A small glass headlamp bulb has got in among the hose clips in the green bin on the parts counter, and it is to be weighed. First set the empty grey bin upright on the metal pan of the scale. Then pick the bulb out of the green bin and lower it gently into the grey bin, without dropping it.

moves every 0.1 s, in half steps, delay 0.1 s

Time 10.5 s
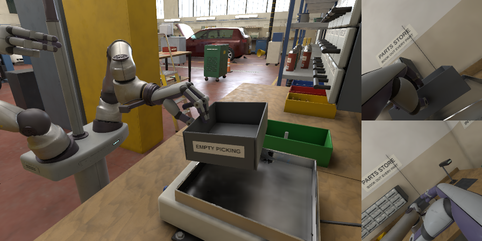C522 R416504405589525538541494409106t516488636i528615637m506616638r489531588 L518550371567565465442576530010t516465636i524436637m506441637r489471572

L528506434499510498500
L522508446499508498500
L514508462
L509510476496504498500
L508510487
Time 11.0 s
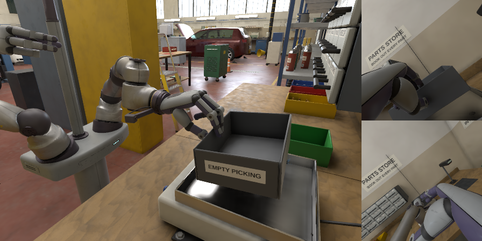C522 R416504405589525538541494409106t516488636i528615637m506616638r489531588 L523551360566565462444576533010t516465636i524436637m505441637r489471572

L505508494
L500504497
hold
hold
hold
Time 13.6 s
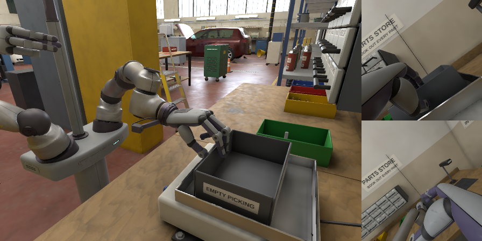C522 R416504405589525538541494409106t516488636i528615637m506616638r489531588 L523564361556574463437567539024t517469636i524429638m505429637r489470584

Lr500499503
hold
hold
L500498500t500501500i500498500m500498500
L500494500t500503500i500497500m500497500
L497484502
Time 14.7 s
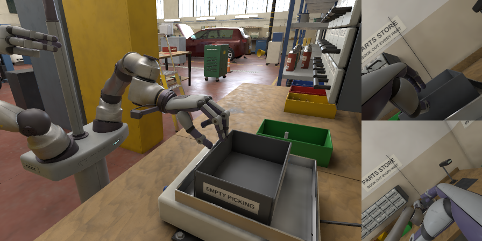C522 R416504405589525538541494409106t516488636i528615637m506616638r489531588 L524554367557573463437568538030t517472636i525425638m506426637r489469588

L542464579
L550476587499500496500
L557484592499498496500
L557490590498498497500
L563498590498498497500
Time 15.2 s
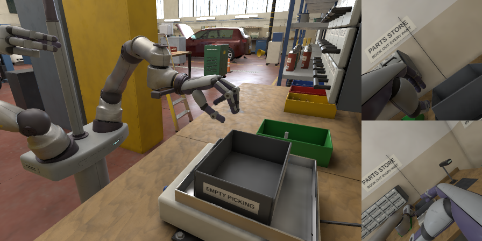C522 R416504405589525538541494409106t516488636i528615637m505616638r489531588 L537547390560570462440571536030t517472636i525425638m505426637r489469588

L565508586499498496500
L567520582499498496500
L567528580499498496500
L566538575499498496500
L567544572498498497500
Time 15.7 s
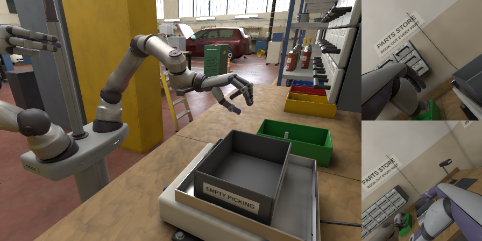C522 R416504405589525538541494409106t516488636i528615637m505616638r489531588 L555553413563567462442574535030t517472636i525425638m505426637r489469588

L569552568498498497500
L567554562499498496500
L558550554499498496500
L549544546498500497500
L535534534498500497500
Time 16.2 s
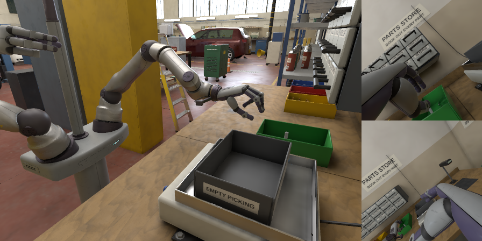C522 R416504405589525538541494409106t516488636i528615637m506616638r489531588 L571566429565565461444576533030t517472636i525425638m506426637r489469588

L523522520
L510510510
hold
L500500500
hold
hold
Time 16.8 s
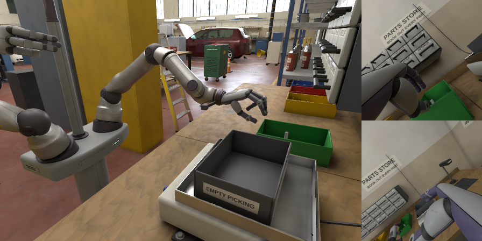C522 R416504405589525538541494409106t516488636i528615637m506616638r489531588 L574569432566564461445577533030t517472636i525425638m506426637r489469588

L503508500
L507518500
L512532499
L514540499
L513546498
L509544498
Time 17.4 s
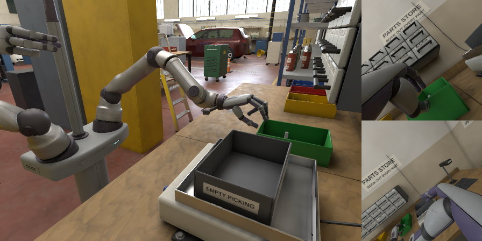C522 R416504405589525538541494409106t516488636i528615637m505616638r489531588 L576577432566564461445577533030t517472636i525425638m505426637r489469588

L504532499
L503520500
L500508500
L500502500
hold
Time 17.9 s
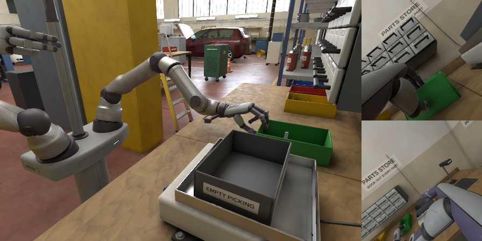C522 R416504405589525538541494409106t516488636i528615637m506616638r489531588 L577583432566564461445577533030t517472636i525425638m506426637r489469588

hold
Lt500498500i500503500m500502500
Lt500496500i500505500m500504500
hold
Lt500501500i500505500m500504500
Li500505500m500504500
Li500505500m500504500
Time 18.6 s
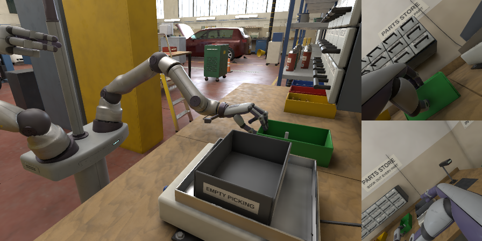C522 R416504405589525538541494409106t516488636i528615637m506616638r489531588 L577583432566564461445577533022t516471636i524433638m505433637r489469588

Li500505500m500504500
Li500499500m500504501
Li500499499m500504500
Lm500505500
Lm500505500
Lt500499500m500499500
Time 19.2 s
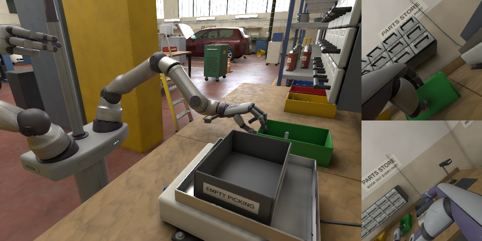C522 R416504405589525538541494409106t516488636i528615637m505616638r489531588 L577583432566564461445577533020t516472636i524432637m505438638r489469588

Lt500495500i500501500m500501499r500500499
Lt501491498i500503499m500503497r500501495
Lt501490498i500504499m500505498
Li500504499r500501495
Li500505499m500505498r500501495
Lt500493499r500501495
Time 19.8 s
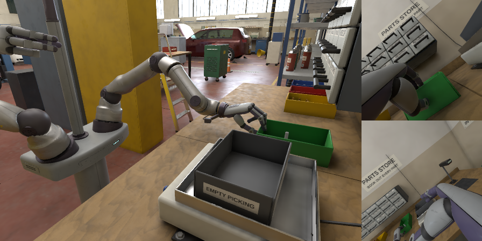C522 R416504405589525538541494409106t516488636i528615637m506616638r489531588 L577583432566565461445576533014t517467636i524434637m506439637r489471581

Lm500505498r500501495
Lr500501495
Lr500501495
Lr500500495
L493502500
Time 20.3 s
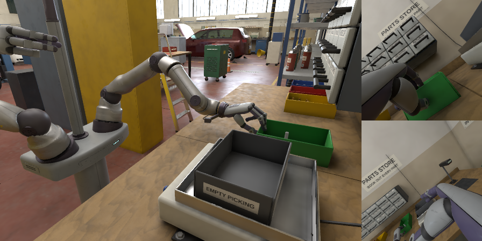C522 R416504405589525538541494409106t516488636i528615637m505616638r489531588 L577583432566565461444576533014t517467636i524434637m506439637r489472572

L484502502
L471500504
L459500506
L443500508
L433500510
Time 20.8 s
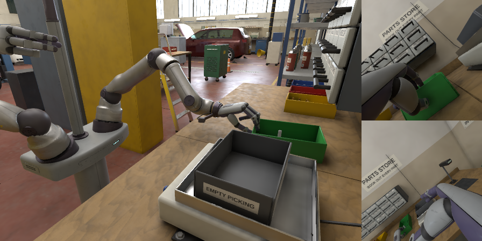C522 R416504405589525538541494409106t516488636i528615637m505616638r489531588 L568583433566565461444576533013t517467636i524434637m505440637r489472571

L427502512
L425502514
L422502513
L425502514
L430502513t500491497i499507498m500503499r500501499
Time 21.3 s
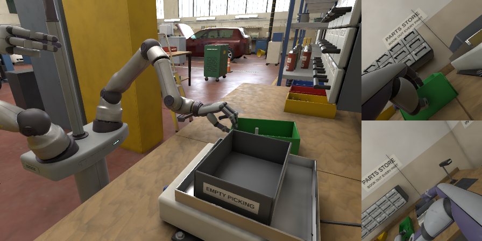C522 R416504405589525538541494409106t516488636i528615637m506616638r489531588 L547583436566564461445577533012t517466636i524434637m505441637r489472571

L437502512
L446502511
L456502508
L472502506
L482502503t500496500i500505499
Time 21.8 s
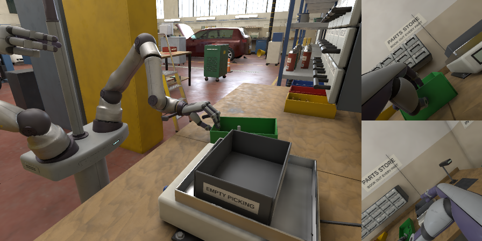C522 R416504405589525538541494409106t516488636i528615637m505616638r489531588 L534583439566564461445577533009t517464635i524435637m505442637r489472570

L491502502t500499500i500502500m500501500
Lt500501500i500499500m500499500
Lt500501500i500499500
Lt500502499i500499499m500499499
Lt500503500i500499499m500499499
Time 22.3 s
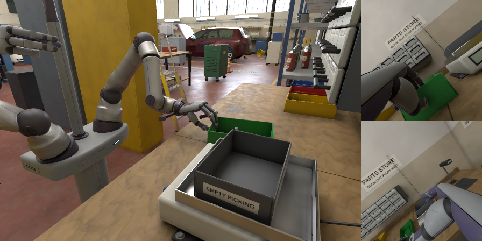C522 R416504405589525538541494409106t516488636i528615637m506616638r489531588 L533583439566565461444576533014t517465635i524431638m505438638r489472570

Lt500504500i500499499m500498499
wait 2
Lt500499500
Lt500498500
Lt500497500
hold
R503500500t500503501i500498501m500497500 Lt500499500i500499500m500499500
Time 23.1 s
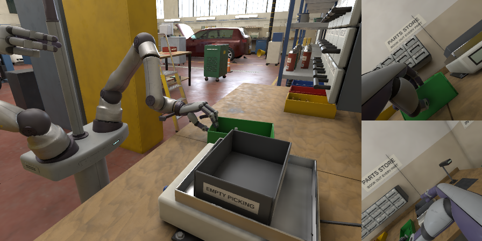C522 R416504405589525538541494409106t516488636i528615637m505616638r489531588 L533583439566564461445577533018t517467636i524430637m505437637r489472570

R511504502500500503500t500508501i499492501m500492500 L500498500
R521510504499500508500t500511501i499489501m500488500 L500494500t500501500i500498500m500497500r500500502
R540518507498500514500t500512500i499489500m500488500 L498484501t500503501i500497501m500491501r500499509
R558524511496500518500t500511500i499491499m500488500 L495474504t499503501r500499510
R575534514495500524500t500511500i499491499m500488500 L494466515500498500500t500504501i500498500m500493501r500498510
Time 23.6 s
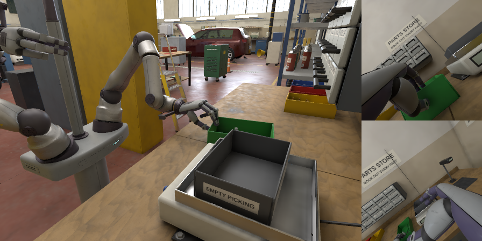C522 R424508407586534538541497409081t517503637i527601638m506600638r489531588 L532580440566564461445577533026t517470636i524426638m505429637r489472578

R584540515496498525500t500513500i499490500m500488500 L492460526t500502500r500498509
R590542517496498525500t500512500i499488500m500488500 L493460548501496502500r500498507
R593542518495500526500t500510500i499488500m500488500 L498462567500492503500
R590542517494500525500t500509500i499488500m500488500 L504468585500490503500
R590544517494500522500t500509500i499488500m500488500 L505474596500488503500r500500501
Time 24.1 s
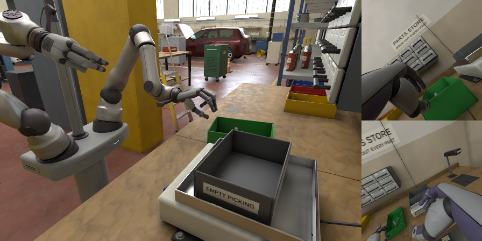C522 R448520411574556537543503410046t517520637i525583638m505581638r489531588 L531570454567565465442576529030t517471636i525425638m505426638r489470587

R590544517494502519500t500509500i499493500m500495500 L506476601498486501500
R593544518496502518500t500504500i499494500m500496500 L507476600499486498500
R590544517495502516500t500504500 L506480591500486500500
R588544517495502516500t500502499m500498499 L504484575498488501500
R590546517495502514500t501509498i500495499m500495498r500499497 L504488555498492501500
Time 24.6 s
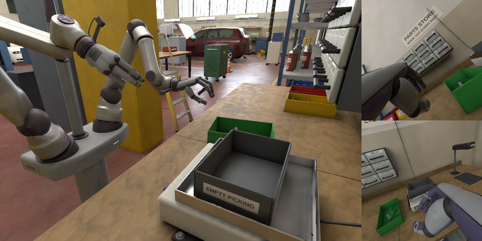C522 R472533416564570533541506409028t517528637i524573638m505573638r489531588 L532564479571565472439576521029t517471636i525425638m505426638r489470588

R589544518496502511500t500502500i500499500m500499500r500499500 L502492533500494500500
R589544518496502508500t500505499i500497499m500497499r500499498 L501496514
R589544518496502508500t499498501i500502500m500502501r500501502
R589546516496504505500 L500500500
R590546517495504504500
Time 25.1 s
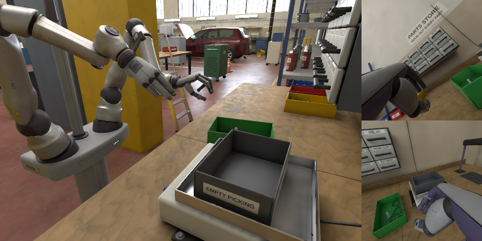C522 R496545421558576529538506408024t517531637i524572637m506572637r489531588 L532563484572565474438576520029t517471636i525425638m506426638r489470588

R589546518495504504500t500499500 L500500500
R589546518497504502500
R589546518497504500500
R589546518496506498500
R588546517496506495500
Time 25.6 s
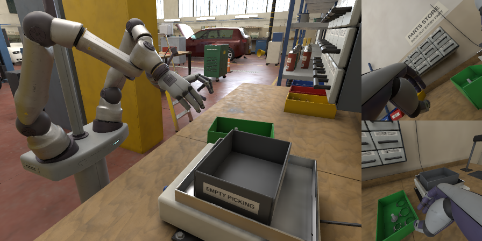C522 R520558426557579524535504406025t516530637i524572638m506572638r489531588 L532563484572565474438576520029t517471636i525425638m505426638r489470588

R585546516498506494500
R575540514498506494500
R562534513498504494500
R544524509
R528514504498502497500
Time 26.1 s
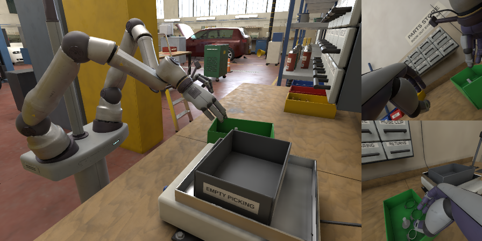C522 R538569430560577521532501405025t516530637i524572638m506572638r489531588 L532563484572565474438576520029t517471636i525425638m505426638r489470588

R513506500
hold
hold
hold
R507504502
R512510503
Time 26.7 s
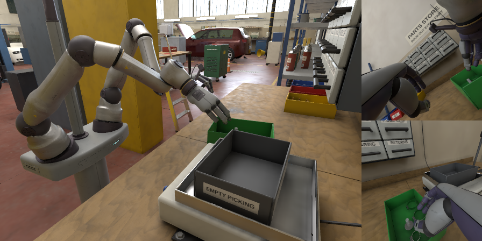C522 R540570430561577519531500405025t516530637i524572638m505572638r489531588 L532563484572565474438576520029t517471636i525425638m505426638r489470588

R522520506
R530528507
R537536510
R536540508
R530540507
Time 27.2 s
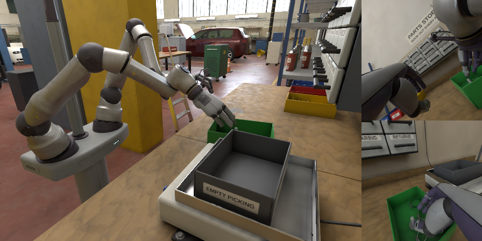C522 R548577432561577520531500405025t516530637i524572638m506572638r489531588 L532563484572565474438576520029t517471636i525425638m506426638r489470588

R523534508
R516528505
R510524503
R506514501
R504510502
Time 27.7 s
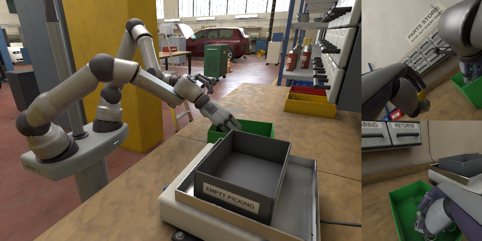C522 R552585433561577520531500405025t516530637i524572638m506572638r489531588 L532563484572565474438576520029t517471636i525425638m506426638r489470588

hold
hold
hold
Rt500505500i500496500m500495500
hold
Ri500496500m500495500
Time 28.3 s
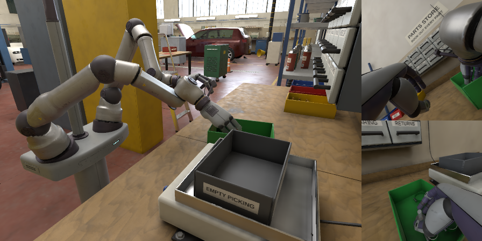C522 R553586433561577520531500405021t516533637i524570638m505570638r489531588 L532563484572565474438576520029t517471636i525425638m505426638r489470588

Rt500504500i500496500m500495500
Rt500504500i500496500m500495500
Rt500504500i500496500m500495500
Rt500504500i500496500m500495500
Rt500499500i500496500m500499500
